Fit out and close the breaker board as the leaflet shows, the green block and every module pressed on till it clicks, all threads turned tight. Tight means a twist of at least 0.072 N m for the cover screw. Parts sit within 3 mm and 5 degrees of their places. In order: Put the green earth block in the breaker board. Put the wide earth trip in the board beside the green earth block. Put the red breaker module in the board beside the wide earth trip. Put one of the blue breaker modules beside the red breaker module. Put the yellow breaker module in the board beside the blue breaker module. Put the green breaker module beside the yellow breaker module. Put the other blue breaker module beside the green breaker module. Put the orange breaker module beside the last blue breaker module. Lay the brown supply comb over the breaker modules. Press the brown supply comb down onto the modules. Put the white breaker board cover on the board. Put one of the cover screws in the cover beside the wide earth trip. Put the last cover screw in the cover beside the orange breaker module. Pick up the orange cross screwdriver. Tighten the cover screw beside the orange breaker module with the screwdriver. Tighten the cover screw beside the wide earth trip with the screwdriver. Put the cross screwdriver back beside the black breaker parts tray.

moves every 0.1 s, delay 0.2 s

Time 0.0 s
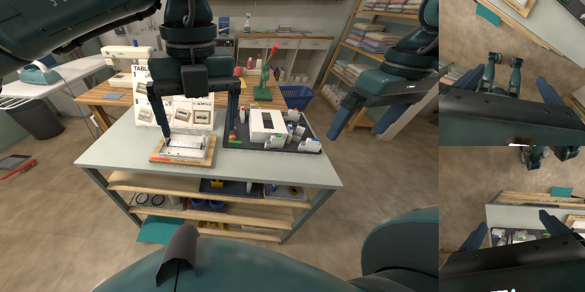C543 R573560316500600499402500482110e624522264 L489551309500600500598500518110e418519293 E489543

hold
B501498503
B504494512
B509488524
B513481536
B517476547
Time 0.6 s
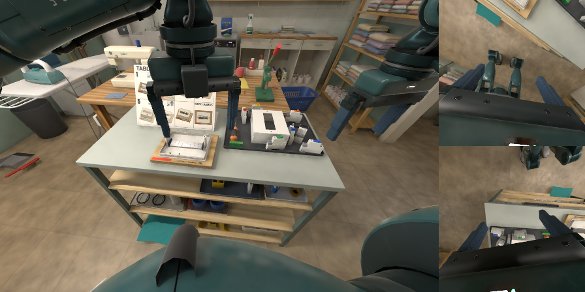C543 R573560316500600500402500482110e624522265 L489551309500600500598500518110e419519294 E489543

B520472555
B523469561
B525467566
B526467568
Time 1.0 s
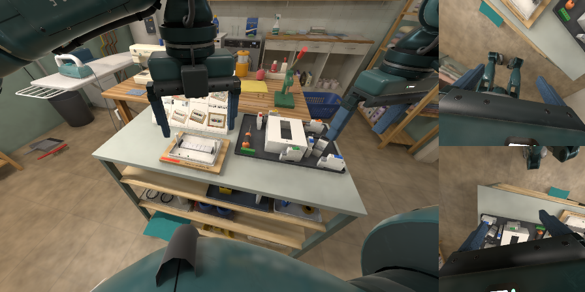C543 R573560316500600500402500482110e624522264 L489551309500600500598500518110e418519293 E489543

B525467567
B524468564
B522471559
B519475551
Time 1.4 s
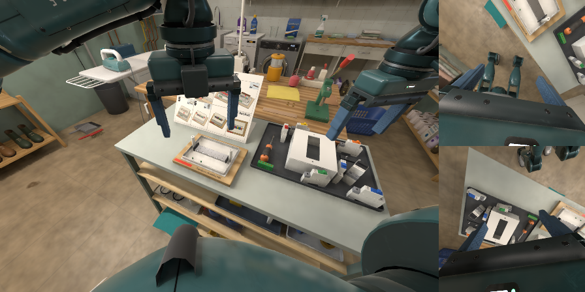C543 R573560316500600499402500482110e624521264 L489551309500600500598500518110e418519293 E489543

B515479542
B511484532
B507490521
hold
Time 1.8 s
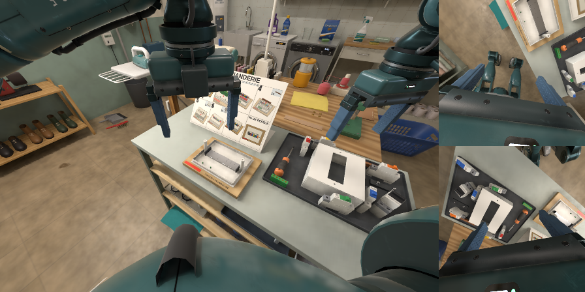C543 R573561316500600499402500482110e624521264 L489551309500600500598500518110e418519293 E489543

hold
hold
hold
hold
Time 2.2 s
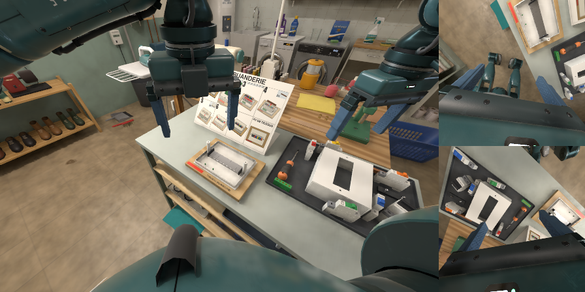C543 R573560316500600500402500482110e624522264 L489551309500600500598500518110e419519294 E489543

hold
hold
E492500
E468501
E435502
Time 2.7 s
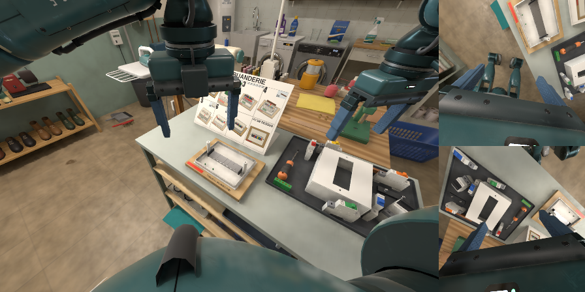C543 R573560317500600500402500482110e624522265 L488551309500600500598500518110e418519293 E489543

E406503
E393503
E400503
E426502
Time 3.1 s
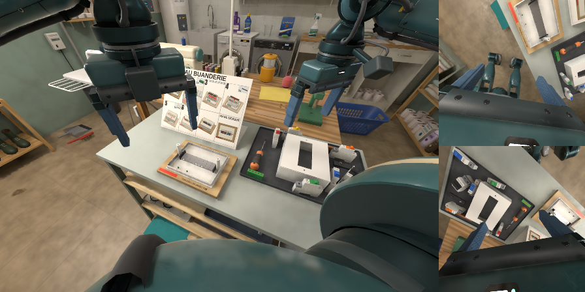C544 R540560337500600500413500450110e605521304 L463551301500600500587500549110e402519263 E470544

hold
hold
hold
hold
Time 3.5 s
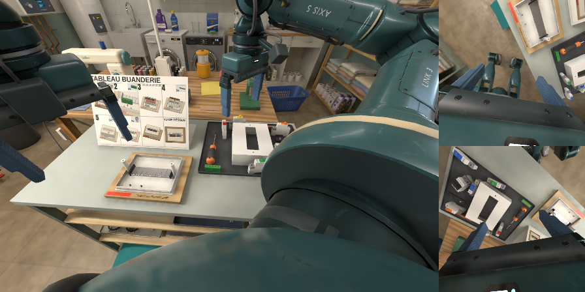C544 R512560344500600500428500430110e583521329 L446551290500600500572500569110e396519238 E455544

hold
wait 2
L495500494e496494491
L489500488e491489481
L481499479e486485469
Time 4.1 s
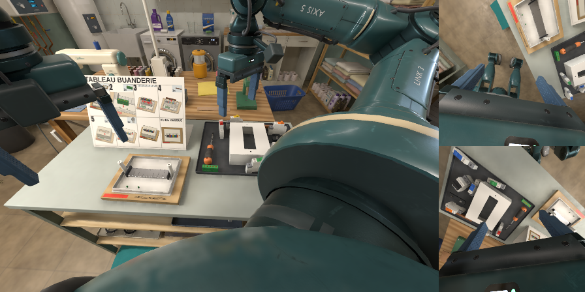C544 R511560344500600500429500430110e582521329 L445551289500600500572500570110e395518236 E455544

L475500472e484483459
L471500467e483488455
L470499466e482499457
L469499465e483507458
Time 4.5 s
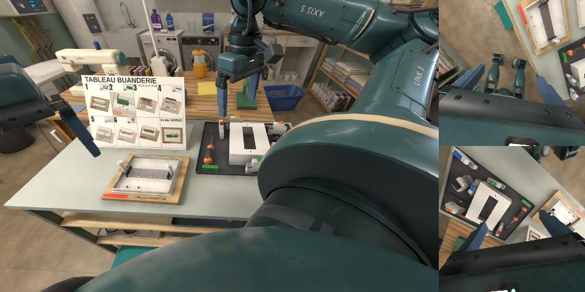C544 R511560344500600500429500430110e582521330 L435551278500600500571500570110e389512220 E455544

L469500465e485510459
L470500466e488511460
L473500469e491510463
L479500476e497503469
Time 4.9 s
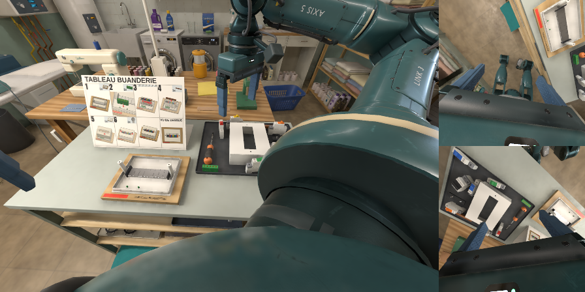C544 R511560344500600500429500430110e583521330 L421551263500600501572499570110e382516202 E455544

L486500484e501496477
L493500493e502496488
hold
L499499500
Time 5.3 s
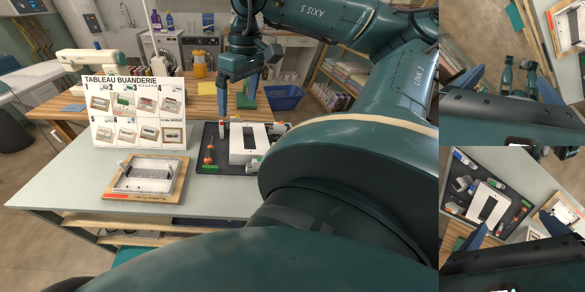C544 R511560344500600500429500430110e582521330 L415551256500600500572500570110e381516191 E455544

hold
L500500500
R500500500500501500500
R501501501500503500500
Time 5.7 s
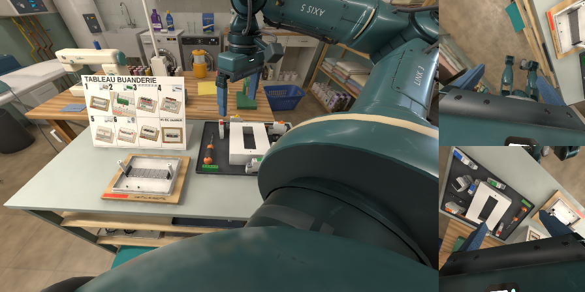C544 R511560344500600500429500430110e582521330 L414550256500600500572500570110e381516191 E455544

R502503502500506501500
R504504502499510501500e505505498
R505505503499514501500e505504497
R505506503499517502500e506507497
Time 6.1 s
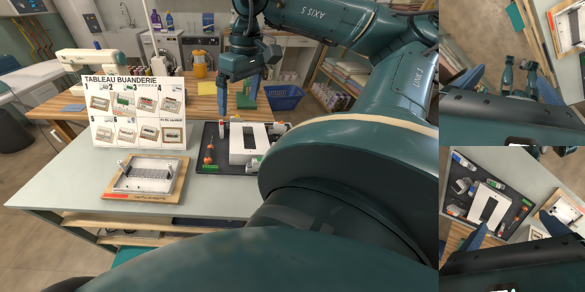C544 R512561345500600499423499437110e584523329 L414551256500600500571500570110e381516191 E455544

R505509503498519502500e506510498
R504510504497522502500e506513499
R504512504497524502500e505514499
R503513503496526502500e505515499
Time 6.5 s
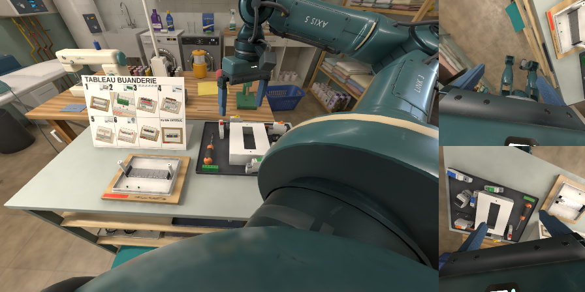C544 R514565346496600497408495461110e586527328 L414551256500600500572500570110e381516191 E455544

R501514502496528502500e504517500
R498515501495529501500e502518502
R496516500494529501500e500517503
R493517499494529500500e499517504
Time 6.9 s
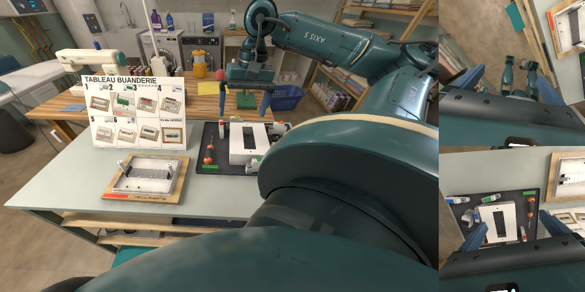C544 R514571347492599493400492502110e588534328 L414551256500600500571500570110e381516191 E455544

R490517498494529500500e496517507
R488517497494529499500
R486516496494529498500e492518508
R484515495494528498500e488519511
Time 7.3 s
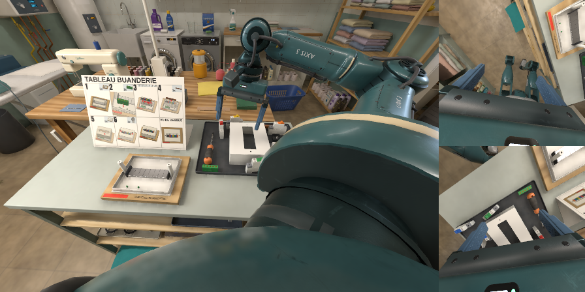C544 R510578346488599489411494544110e586542331 L414551256500600500571500570110e381516191 E455544

R482514495495527497500e487510510 Le500501500
R481512495496526496500e487505512
R480511494496527495500e484501513
R480510494497526495500e483503512
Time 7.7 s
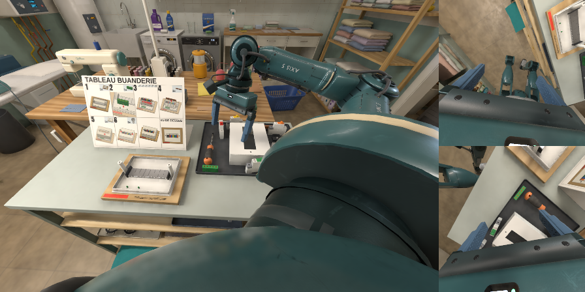C544 R503584344488598487434502575110e581548335 L414551256500600500571500570110e381516191 E455544

R483508494499524495500e484500511
R485507495500522495500e484497510
R486505497501520495500e483495510
R488504497502519495500e485494509
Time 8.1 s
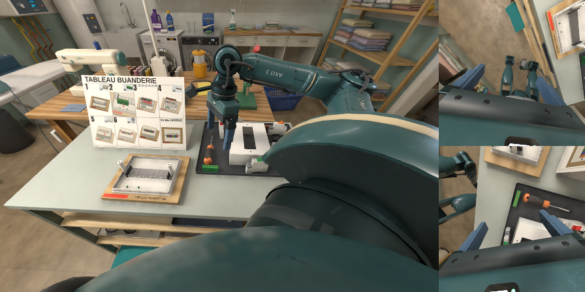C544 R495587342491599489465508593110e574548340 L414551256500600500571500570110e381516191 E455544

R490503498502518495500e487493508
R492502499502516496500e488492506
R493502500503514497500e490492505 Le500498500
R495502500503512497500e491492504 Le501500500
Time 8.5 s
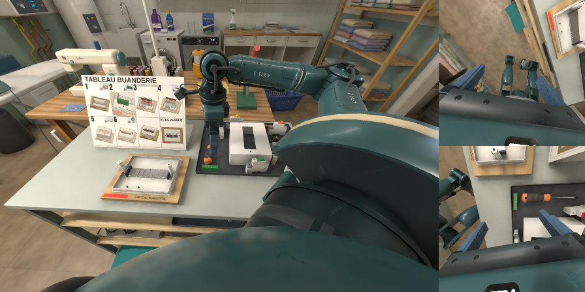C544 R490589341496600494492506599110e568545343 L414551256500600500572500570110e381516191 E455544

R497501501503510497500e492494503
R497500501503508498500
R498500500502506499500e496495501
R499500500501504499500
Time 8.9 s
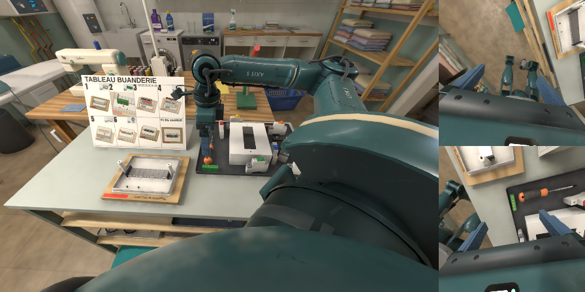C544 R489589341499600499508501600110e564542345 L414551256500600500571500570110e381515191 E455544

hold
hold
R500503500500500500485
R500505500500500500470
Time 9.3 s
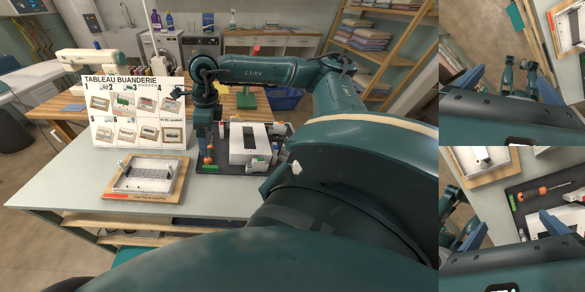C544 R488589341500600500511500599110e564541345 L414551256500600500571500570110e381515191 E455544

R501506500
R501506500500500500470
R500506500
R500505500500500500473
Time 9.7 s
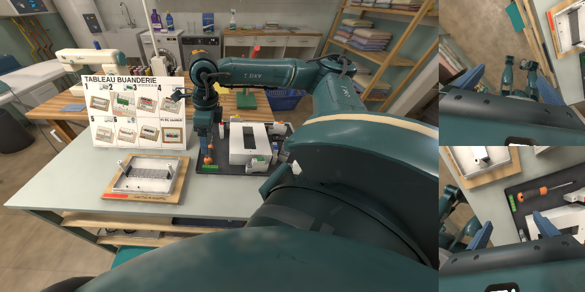C544 R488591341500600500511500599077e564542345 L414551256500600500571500570110e381515191 E455544

R500505500
R500505500500499500476
R500505500
R500505500500500500486
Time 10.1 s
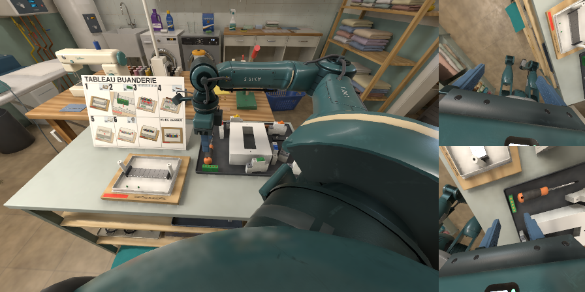C544 R488594341500600500511500599042e564542345 L414551256500600500571500570110e381515191 E455544

R500506500
R500509500
R500518500
R500526500
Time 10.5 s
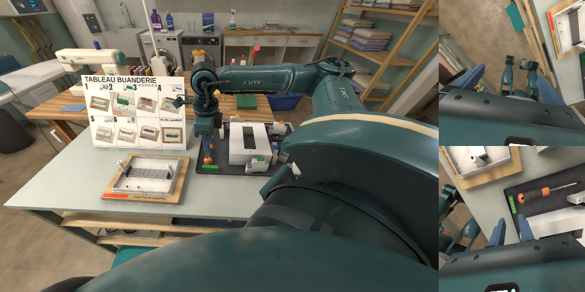C544 R488597341500600500511500599028e564543345 L414551256500600500571500570110e381515191 E455544

R500526501
R500520501
R500511500
hold
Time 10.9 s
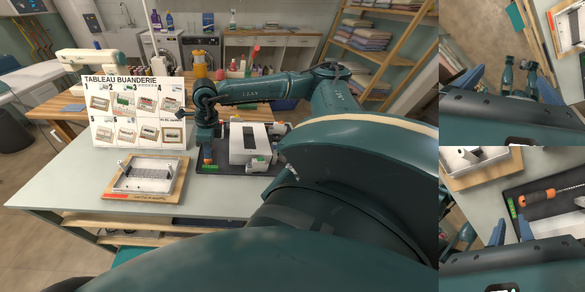C544 R488607341500600500511500599028e564546345 L414551256500600500571500570110e381515191 E455544

hold
hold
R502504500500499501500
R504510499500498501500
R504518499500498500500
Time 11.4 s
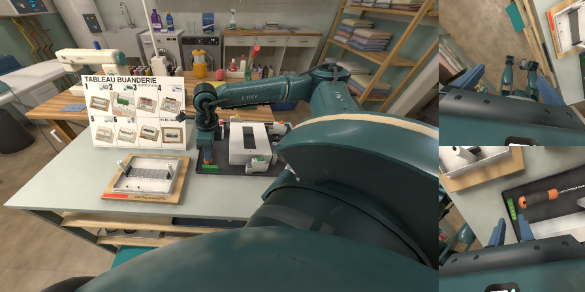C544 R489608341500600500510500599028e564546345 L414551256500600500571500570110e381515191 E455544

R502523500
R501526500
R500525500
R500520501e497503501
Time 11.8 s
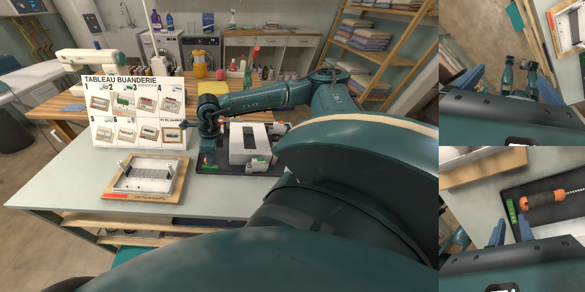C544 R490618341500600500508500600028e564549345 L414551256500600500571500570110e381515191 E455544

R500514500500500500472e497501501
R500507500e497499501
hold
hold
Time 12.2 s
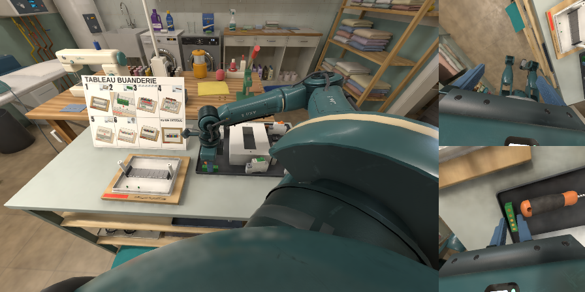C544 R490624341500600500508500600014e563550345 L414551256500600500571500570110e381516191 E455544

R500499500
R500493500
R500484500
R500472500
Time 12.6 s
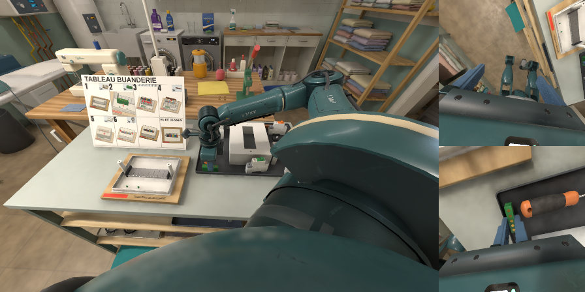C544 R490623341500600500508500600013e563549345 L414550256500600500571500570110e381515191 E455544

R500462499
R495457498
R488459496
R471472491
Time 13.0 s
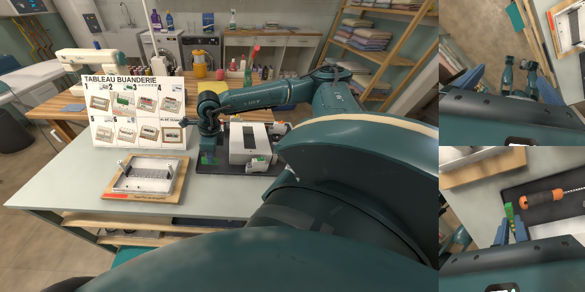C544 R489608341499600500509500600013e565546345 L414550256500600500571500570110e381515191 E455544

R454485486
R444495483
R440498482e437498509
R440500481e434497502
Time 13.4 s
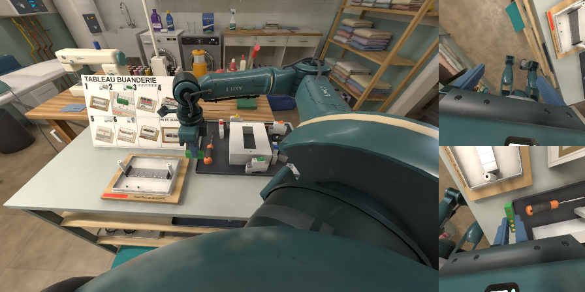C544 R472600335500600500508500600013e546544350 L414550256500600500571500570110e381515191 E455544

R440500482e436499497
R439500482e437499491
R439500482
R443504483
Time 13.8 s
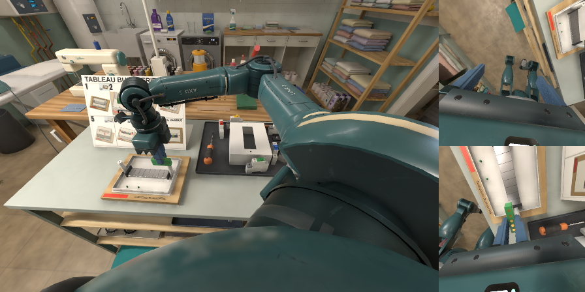C544 R446600327501600500508500600013e518543349 L414551256500600500571500570110e381515191 E455544

R449509485
R465521490
R481531496
R493530500
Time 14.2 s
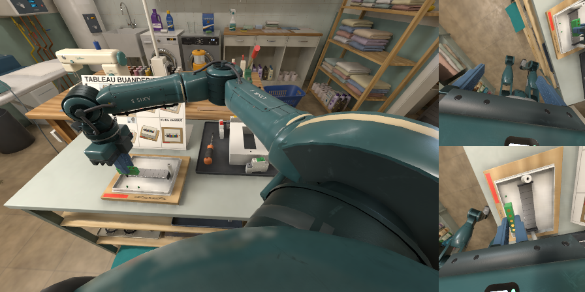C544 R425604320500600500508500600013e498545342 L414551256500600500571500570110e381515191 E455544

R498522501
R500511501
hold
hold
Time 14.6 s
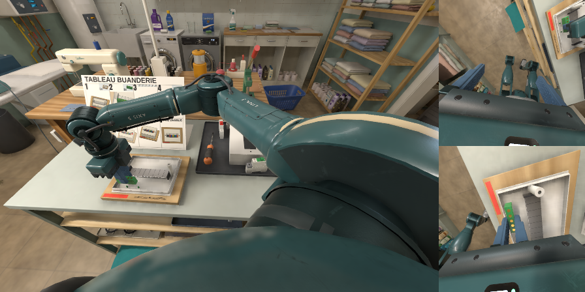C544 R423614320500600500508500600013e496550340 L414551256500600500571500570110e381515191 E455544

hold
R502502499
R504504498500499500500
R504506497
R504505497500499500500
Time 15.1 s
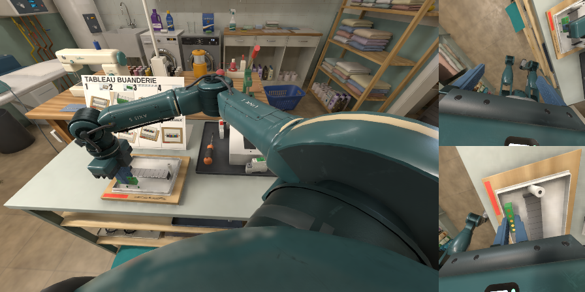C544 R424614320500600500508500600013e497551341 L414551256500600500571500570110e381515191 E455544

R503503498
hold
hold
hold
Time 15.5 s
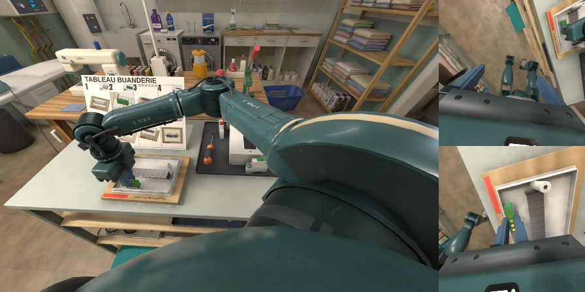C544 R425616319499600500507500600013e497551341 L414551256500600500571500570110e381515191 E455544

R499503500500499500500
R499505500
R500506500
R500505500
hold
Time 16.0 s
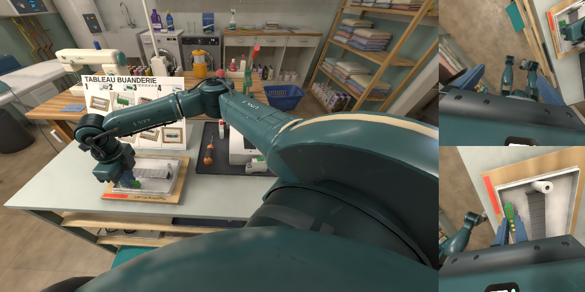C544 R425618319500600500506500600013e497552341 L414551256500600500571500570110e381515191 E455544

hold
hold
R500504500
R500507500
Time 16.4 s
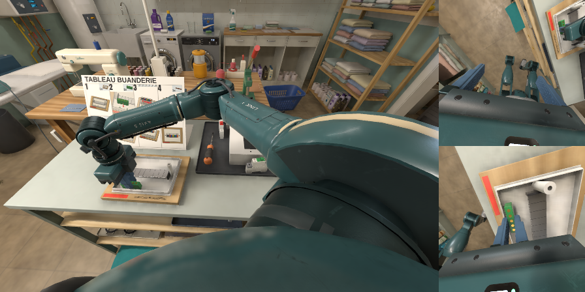C544 R425618319500600500506500600013e497553341 L414551256500600500571500570110e381515191 E455544

R500506500
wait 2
R500502500
R500499500
R500498500
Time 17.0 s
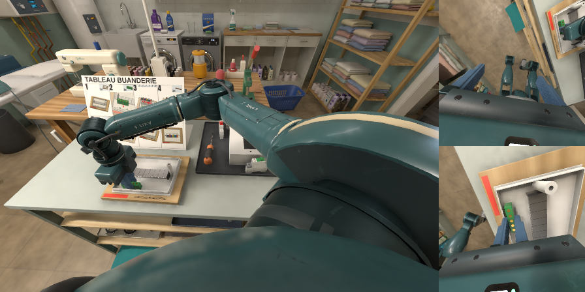C544 R425619319500600500506500600013e497553341 L414551256500600500571500570110e381516191 E455544

hold
hold
R500498500500500500514
R500499500
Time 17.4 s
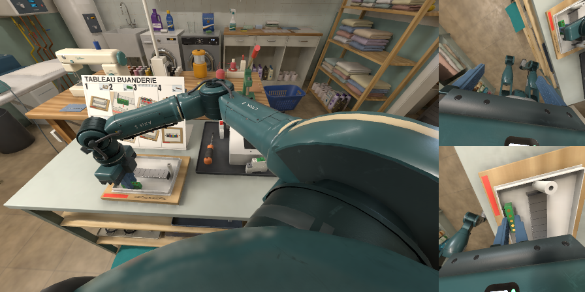C544 R425619319500600500506500600013e497553341 L414551256500600500571500570110e381515191 E455544

hold
hold
R500497500
R500488500
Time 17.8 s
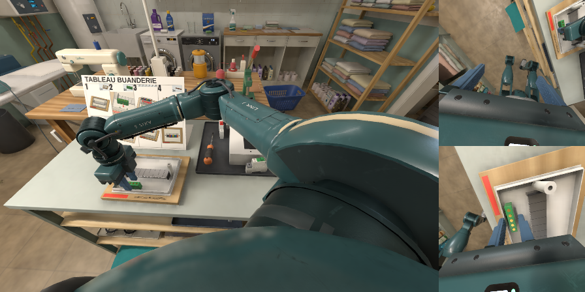C544 R425619319500600500506500600027e497553341 L414551256500600500571500570110e381515191 E455544

R501475500
R504464501
R515464503500508499507
R530474508500522499500
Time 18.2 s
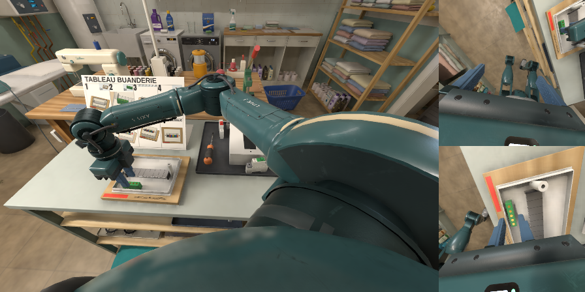C544 R426609319499600500506500600027e498548342 L414551256500600500571500570110e381515191 E455544

R543487512500534500511
R551496515499539500500
R555500516499541499509
R556501517499541499500
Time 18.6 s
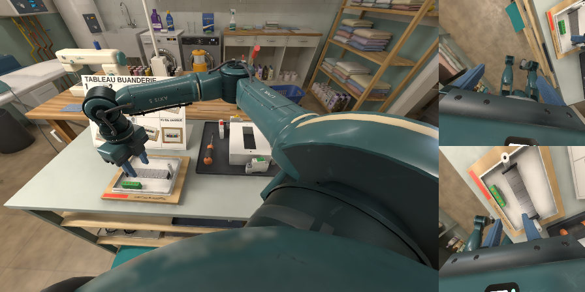C544 R442602324499600500548500588043e515545348 L414551256500600500571500570110e381516191 E455544

R556501518500541499508e559497506
R556501519500541499500
R556500520499541499500
R556501522499541499500
